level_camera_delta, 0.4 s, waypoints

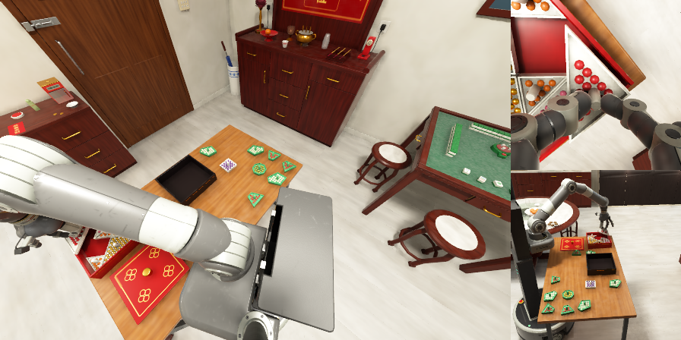R -744 697 201, -12 99 -1, -98 -12 -13, 7, tips 0 -16 175, 30 94 177, 0 14 177, -30 94 177. Base. Head -76 53. Camera 812, 0 80 60, 100 0 0

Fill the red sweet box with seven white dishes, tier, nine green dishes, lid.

R498523499501499500493t500511496i500500500m500483493r500500500 B500500500
